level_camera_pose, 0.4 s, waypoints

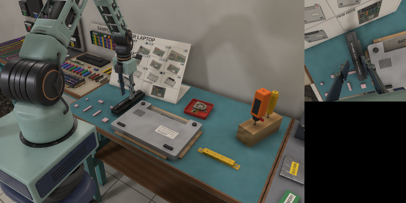R -132 638 1012, 0 100 1, 81 1 -59, 46. Base. Camera 709, -1 56 83, 100 2 0
R467660503500600501581501441046 B500500500

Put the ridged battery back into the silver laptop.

R467665503
